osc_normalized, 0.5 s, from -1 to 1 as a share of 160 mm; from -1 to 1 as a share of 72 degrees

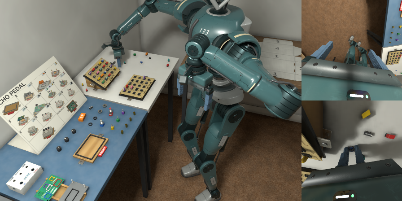R 413 -525 868, 0 0 -100, -18 -98 0, 19. L 292 338 1209, 0 0 -100, 43 -90 0, 110. Base. Camera 628 986 1817, -20 -74 -65, -95 30 -4

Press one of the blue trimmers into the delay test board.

[0.000, 0.000, 0.001, 0.000, 0.000, 0.000, 0.96, 0.000, 0.000, 0.000, 0.000, 0.000, 0.000, -1.00, 0.000, 0.000, 0.000]
